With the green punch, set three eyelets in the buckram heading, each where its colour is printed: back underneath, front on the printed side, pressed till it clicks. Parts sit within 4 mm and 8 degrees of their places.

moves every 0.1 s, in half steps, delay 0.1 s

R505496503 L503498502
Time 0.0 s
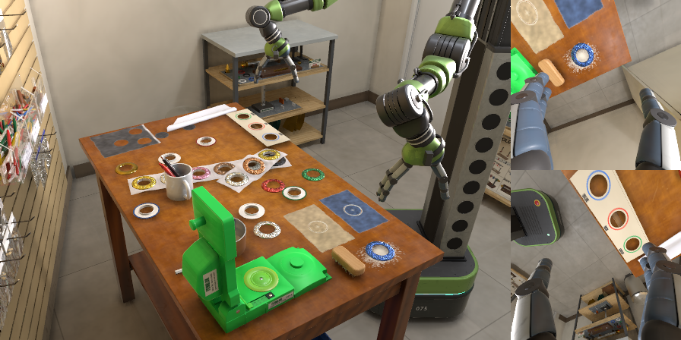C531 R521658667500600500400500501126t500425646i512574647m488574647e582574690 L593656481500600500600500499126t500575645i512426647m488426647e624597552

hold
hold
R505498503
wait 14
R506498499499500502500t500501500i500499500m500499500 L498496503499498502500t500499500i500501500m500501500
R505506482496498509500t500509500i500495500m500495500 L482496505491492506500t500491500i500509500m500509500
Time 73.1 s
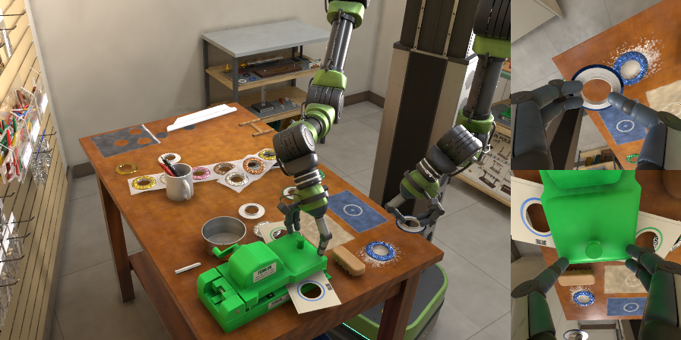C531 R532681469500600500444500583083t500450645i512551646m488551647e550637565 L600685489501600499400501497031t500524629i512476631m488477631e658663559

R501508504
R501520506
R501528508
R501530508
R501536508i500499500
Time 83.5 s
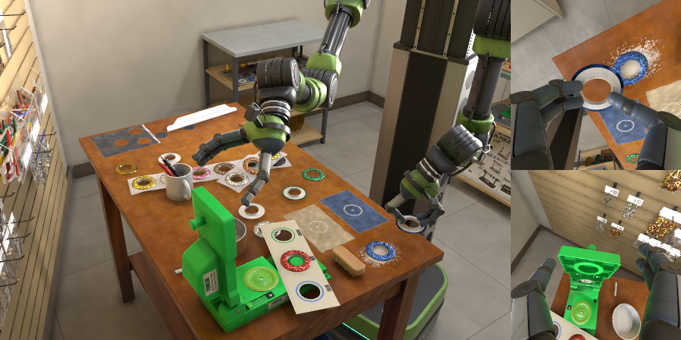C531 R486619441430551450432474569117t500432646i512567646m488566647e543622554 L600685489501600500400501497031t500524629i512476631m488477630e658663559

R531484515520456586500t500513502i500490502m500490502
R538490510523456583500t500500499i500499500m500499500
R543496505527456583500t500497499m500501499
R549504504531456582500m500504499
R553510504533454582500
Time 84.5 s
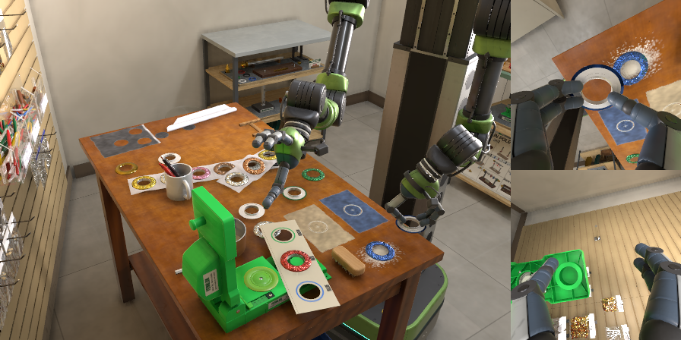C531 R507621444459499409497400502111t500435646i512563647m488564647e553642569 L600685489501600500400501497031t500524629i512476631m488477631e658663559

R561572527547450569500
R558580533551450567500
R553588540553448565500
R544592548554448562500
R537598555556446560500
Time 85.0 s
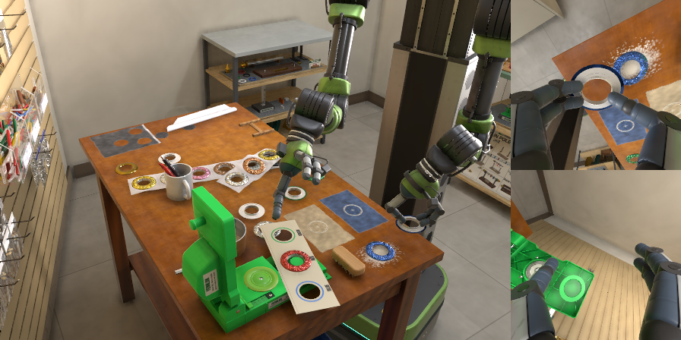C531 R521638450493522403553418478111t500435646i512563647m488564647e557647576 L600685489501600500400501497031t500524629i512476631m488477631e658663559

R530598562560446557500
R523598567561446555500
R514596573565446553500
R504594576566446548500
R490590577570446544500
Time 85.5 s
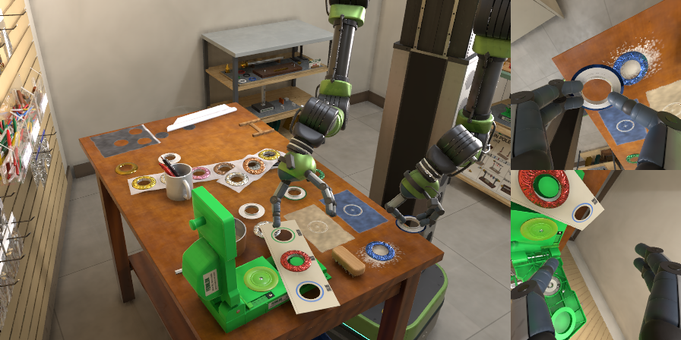C531 R527661464511564424591463481111t500435646i512563647m488564647e559651581 L600685489501600499400501497031t500524629i512476631m488477631e657663559

R479584574573446537500
R473578571576448535500
R470574567576450531500
R473562557565460524500
R479544544549470519500
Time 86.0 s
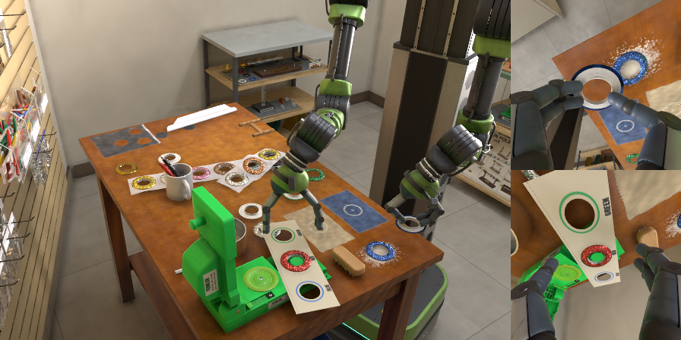C531 R523682481508597476599495511111t500435646i512563647m488564647e559649578 L600685489501600499400501497031t500524629i512476631m488477631e657663559

R488524526528482510500
R494508513513492504500
hold
hold
hold
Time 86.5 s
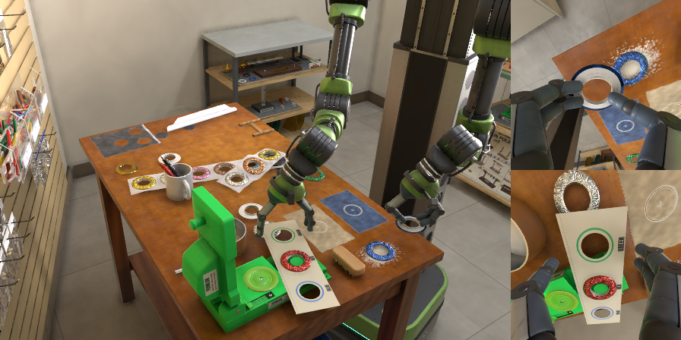C531 R520688488501600499597499524111t500435646i512563647m488564647e558647575 L600685489501600499400501497031t500524629i512476631m488477631e658663559

hold
hold
R500500502
R500500500
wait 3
R500516502500500502500
R500532502
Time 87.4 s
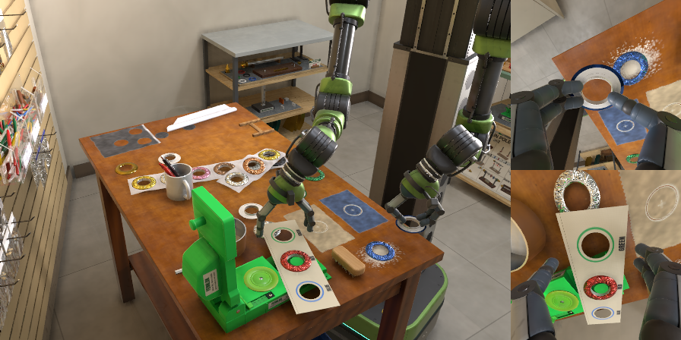C531 R519688487501600499597499524111t500435646i512563647m488564647e558647574 L600685489501600499400501497031t500524629i512476631m488477631e658663559

R501542504
R501540504
R501538504
R500532502
R500520502
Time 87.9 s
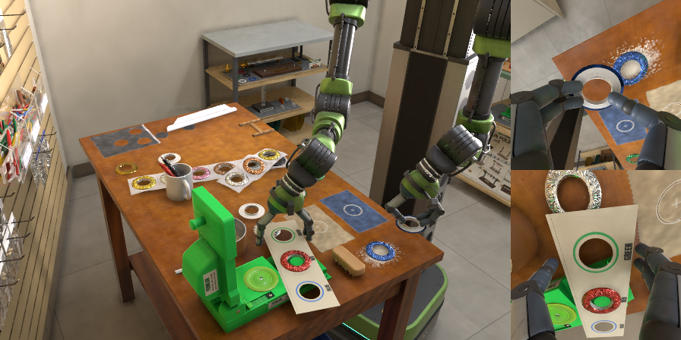C531 R519696487501600499597499524111t500435646i512563647m488564647e559647575 L600685489501600499400501497031t500524629i512476631m488477631e658663559

hold
hold
Rt500504500i500496500m500496500
Rt500512500i500488500m500488500
Ri500488500
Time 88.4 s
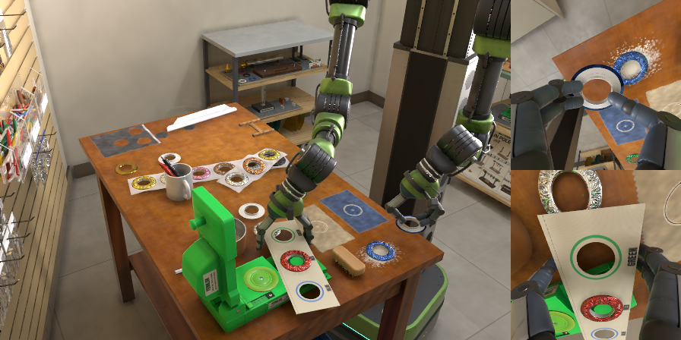C531 R519699487501600499597500524107t500437646i512561647m488562647e559647576 L600685489501600499400501497031t500524629i512476631m488477631e658663559

Rt500511500i500488500m500489500
Rt500511500i500488500m500488500
Rt500499500i500501500m500495500
Rt500510500i500493500m500494500
Rt500522499i500485500m500487500
Rt500532497i500477499m500480500
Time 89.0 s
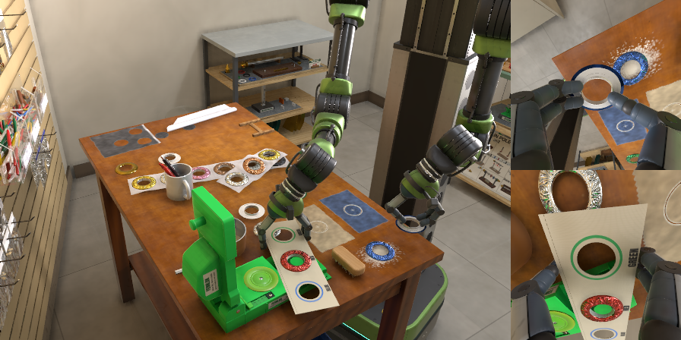C531 R519699487501600499597500524086t500447645i512550646m488549646e559647576 L600685489501600499400501497031t500524629i512476631m488477631e658663559

Rt500528497m500480499
Rt500530496i500474498m500475498
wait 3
R500488502
R500476502
R500460502
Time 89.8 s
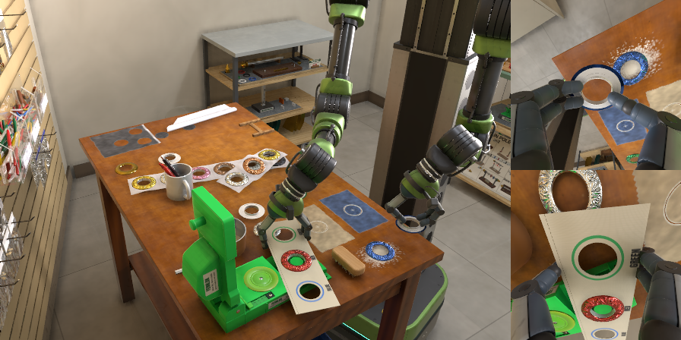C531 R519698487501600499597500524079t500451645i512547645m488547645e559647576 L600685489501600499400501497031t500524629i512476631m488477631e658663559

R499448506 L498498500
R494434527500498500500 L481498497500502500500
R488428554 L458498490500506500500
R481434588500498500500 L426496481500510500500
R477446611498498500500 L403496473500514500500
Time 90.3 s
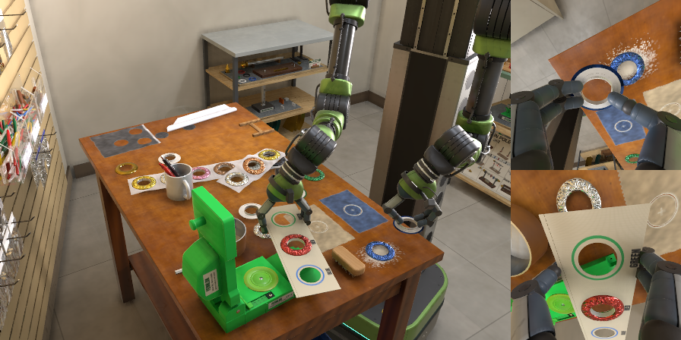C531 R518687491500600499597500525079t500451645i512547645m488547645e558649578 L597685488501600500400501499031t500524629i512476631m488477631e656663556

R471468626498496500500 L387496467500516500500
R472484632 L381496466500516500500t500495498i500504499m500502499
R471496636500496500500 L381496464500516500500m500503499
R473502636 L381496464498516502500t500494497
R471510634500496498500 L381498464498516502500i500505498
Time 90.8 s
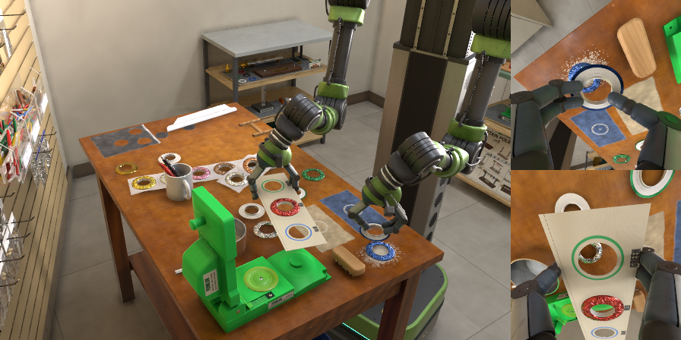C531 R512679518500600497596501527079t500451645i512547645m488547645e560658597 L572685481502600500401502511031t500524629i512476631m488477631e642662539

R474516628 L381498466500516502500m500504498
R478518607498498500500 L381500466500518502500
R484516579 L381502464500518502500
R491510546 L383510464498516502500
R497504521 L389516465498516502500
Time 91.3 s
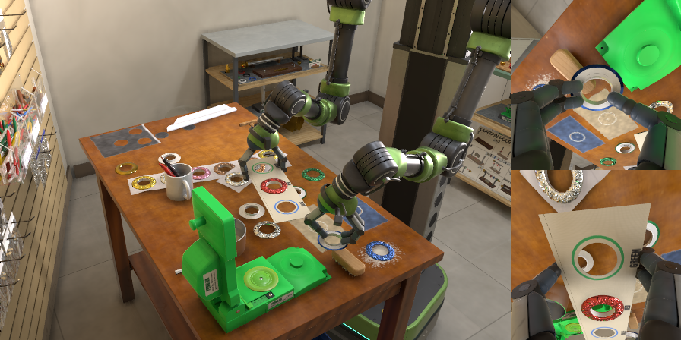C531 R506683544501600496596501529079t500451645i512547645m488547645e566663617 L545685472502600500403502524031t500524628i512475631m488477631e623654524

L410518472498512502500
L434514480500510502500
L464508489
R502498502500498500500
hold
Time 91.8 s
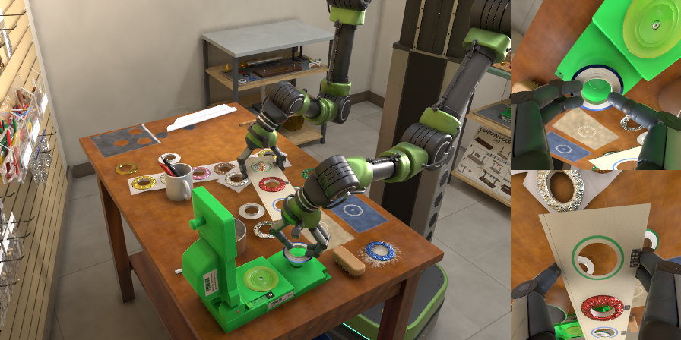C531 R505683546501600496596501529079t500451645i512547645m488547645e567663618 L526689466502600500405501533031t500524628i512475631m488477631e608643515

hold
hold
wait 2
L502500500
L504500499
hold
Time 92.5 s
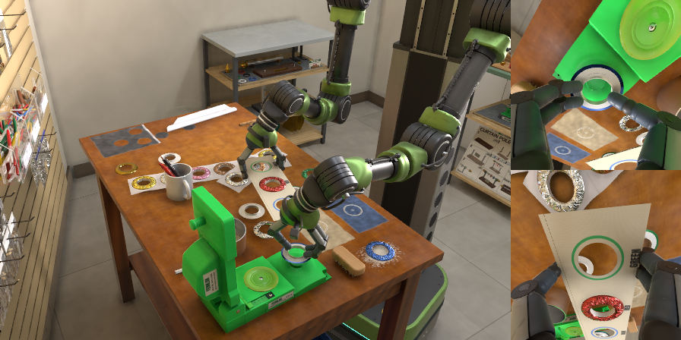C531 R506683546501600496595500530079t500451645i512547645m488547645e567663618 L526689466501600500405501533031t500524628i512475631m488477631e608643515

hold
L502498500
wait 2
L502512502498500502500
L505524503499500504500
L505530505
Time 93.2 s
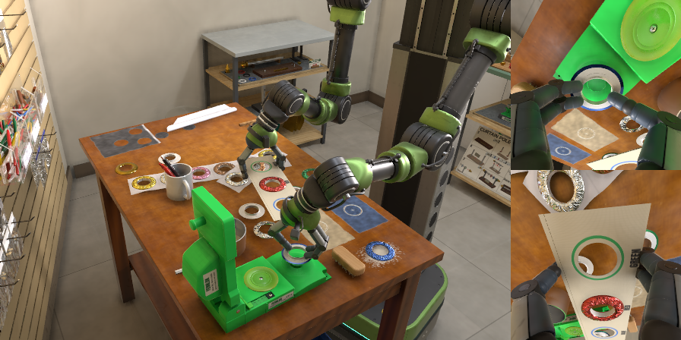C531 R506683546501600496595500530079t500451645i512547645m488547645e567663618 L526689465501600500405501533031t500524628i512475631m488477631e609643515

L505526503
L502520502
L502516502t500496499i500504499m500503499
Lt500499500i500501500m500501500
Lt500501500i500499500m500499500
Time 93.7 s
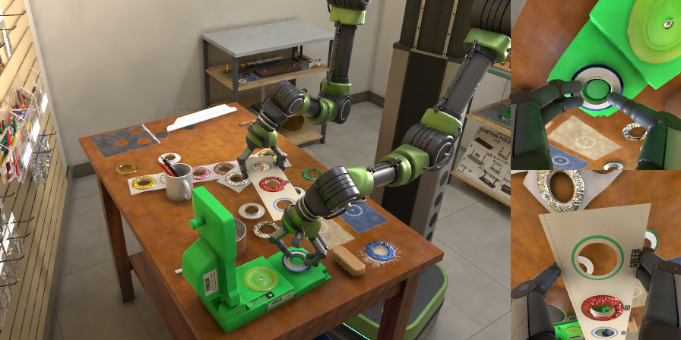C531 R506683546501600496595500530079t500451645i512547645m488547645e567663618 L527695466499600500405499533031t500524628i512475631m488477631e610645516

L500500502t500502500i500498500m500498500
Lt500504500i500496500m500496500
Lt500505500i500495500m500495500
Lt500505501m500495500
hold
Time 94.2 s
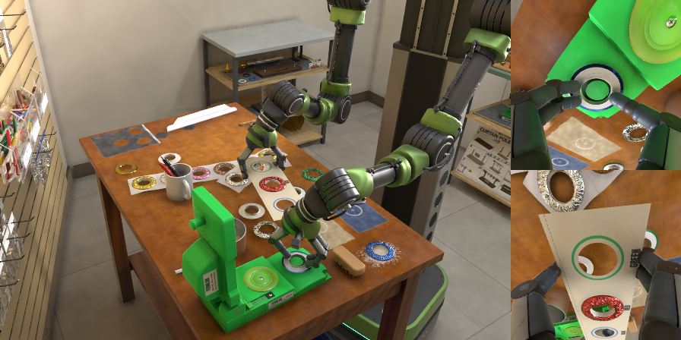C531 R506683546501600496595500530079t500451645i512547645m488547645e567663618 L526696466499600500405499533037t500527629i512472631m488473631e610645516

hold
Lt500501500
Lt500501500i500500499
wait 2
L502482502
L507464503t500496500i500504500m500504500
L524450508t500490500i500510500m500505500
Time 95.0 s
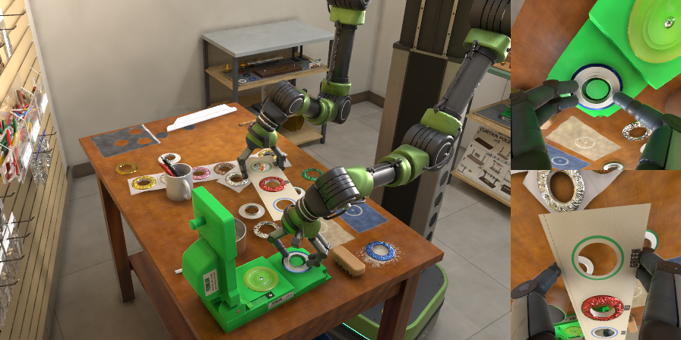C531 R506683546501600496595500530079t500451645i512547645m488547645e567663618 L526694466499600500405499533044t500531629i512470630m488470631e610645516

L546450519500502498500t500495500i500505500m500505500
L576458533499502496500t500495500i500505500m500505500
L598470541499502496500t500497500i500503500m500505500
L613484547499502494500t500499500i500501500m500501500
R502498498 L617492550499502494500t500497499i500502499m500502499
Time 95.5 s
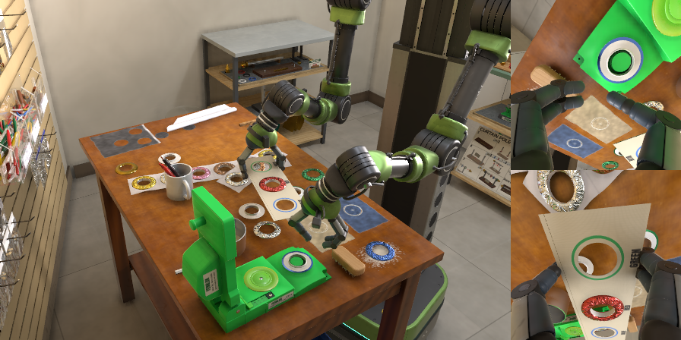C531 R506683546501600496595500530079t500451645i512547645m488547645e567663618 L540685472500600499406501534027t500522629i512478630m488478631e618651521

R503492483 L619500550499502494500t500499500i500501500
R506486463 L617508550499502494500t500497499i500502500m500503499
R512478433 L613524547501502492500t500500501i500501501m500502501
R516478408 L606538544501502492500t500498500i500501500m500501500
R519488392 L587542535t500501500
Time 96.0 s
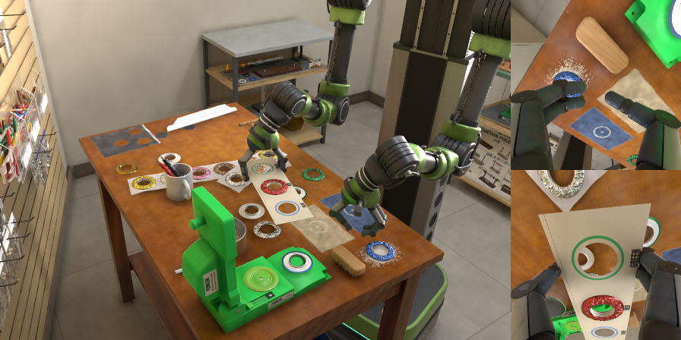C531 R507681538501600496595500530079t500451645i512547645m488547645e564662614 L566687483504600498406505535024t500520629i512480631m488480630e636660534

R519508390500502502500 L565534526499502496500t500501500
R519538400 L535520517
R517560414498500502500
R512562435 L505502503
R509550454
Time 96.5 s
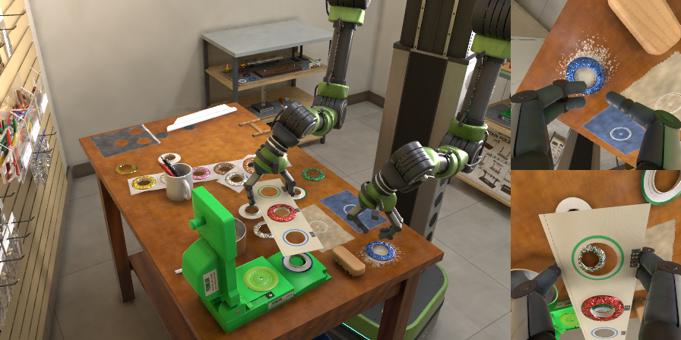C531 R511687515500600497596501529079t500451645i512547645m488547645e560658598 L577693487506600497407507536024t500521629i512480630m488480630e645663543

R504528475
R503512491
hold
hold
hold
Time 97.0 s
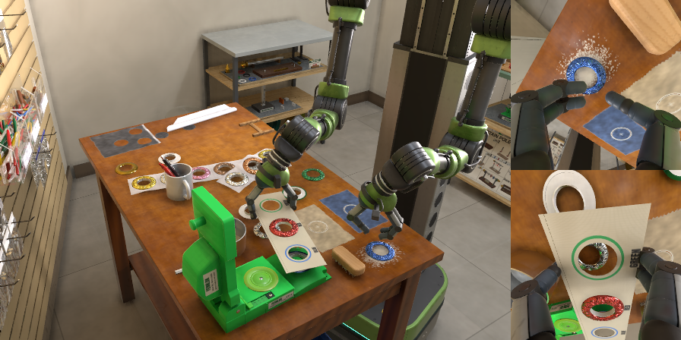C531 R512692510499600496596502529079t500451645i512547645m488547645e560658596 L577693487507600497407507536024t500521629i512480630m488480630e645663543

hold
hold
L498498502
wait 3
R500510502
R500522502502500502500
